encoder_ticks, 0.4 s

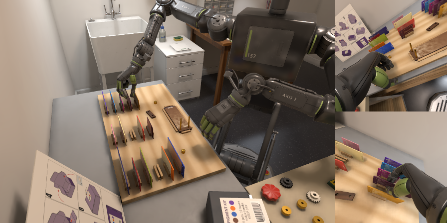R joints 47 109 -77 118 42 -28 93, 366 -517 74, 23 21 -95, 76 -65 4, 13, tips 15 33 124, 23 61 125, 7 61 125, -10 40 66, -22 39 60. L joints 68 18 -78 106 48 -70 52, 430 -89 88, -9 -11 -99, -80 61 0, 35, tips 15 -22 125, 21 -71 125, 4 -72 126, -12 -73 122, -27 -75 109. Torso joints 387. Base. Camera 1046 66 618, -71 -39 -59, -48 88 0
2580,3285,1168,3385,2522,1731,3112,13,15,33,124,23,61,125,7,61,125,-10,40,66,-22,39,60,2818,2249,1164,3260,2596,1249,2642,35,15,-22,125,21,-71,125,4,-72,126,-12,-73,122,-27,-75,109,387,0,0,2048

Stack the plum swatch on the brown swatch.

2580,3285,1169,3386,2523,1731,3111,3,15,38,124,23,57,125,6,56,125,-10,40,66,-22,39,60,2818,2249,1164,3260,2596,1249,2642,35,15,-21,125,21,-72,126,4,-72,126,-12,-73,122,-27,-75,109,387,0,0,2048
